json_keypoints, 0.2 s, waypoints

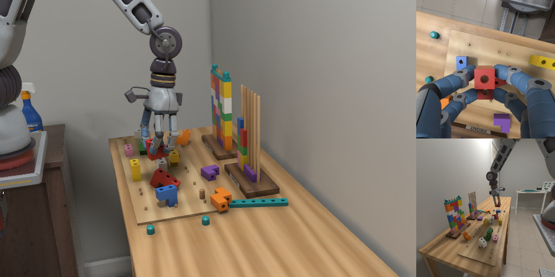R 647 -182 983, -17 -8 -98, -25 97 -4, 18, tips 18 -17 146, 18 17 146, -18 16 146, -18 -18 146. Camera 498 -1220 1386, 24 91 -35, 96 -27 -4
{"arm": {"points": [667.7, -172.8, 1101.1, 651.6, -200.8, 984.0, 642.3, -164.1, 982.6], "thumb": [18.4, -17.2, 146.2], "index": [18.4, 16.7, 145.8], "middle": [-18.4, 16.1, 145.9], "ring": [-18.4, -17.8, 145.9]}}

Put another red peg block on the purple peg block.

{"arm": {"points": [704.9, -181.9, 1133.0, 686.7, -196.0, 1014.7, 688.0, -172.8, 1014.0], "thumb": [18.4, -6.5, 142.4], "index": [18.4, 1.4, 139.6], "middle": [-18.4, 1.5, 140.6], "ring": [-18.4, -3.3, 140.5]}}
